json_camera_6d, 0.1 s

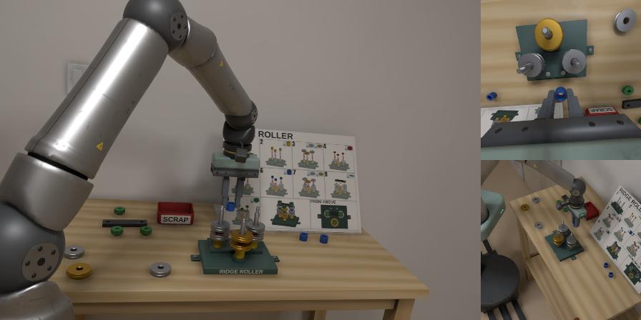R -24 105 1029, -11 96 26, -97 -6 -22, 21. Base. Camera 1319, 12 -96 -25
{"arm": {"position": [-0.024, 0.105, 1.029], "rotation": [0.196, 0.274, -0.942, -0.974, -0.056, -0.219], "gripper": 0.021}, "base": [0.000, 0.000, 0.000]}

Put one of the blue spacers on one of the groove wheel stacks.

{"arm": {"position": [-0.031, 0.079, 0.988], "rotation": [0.195, 0.271, -0.943, -0.974, -0.059, -0.218], "gripper": 0.010}, "base": [0.000, 0.000, 0.000]}
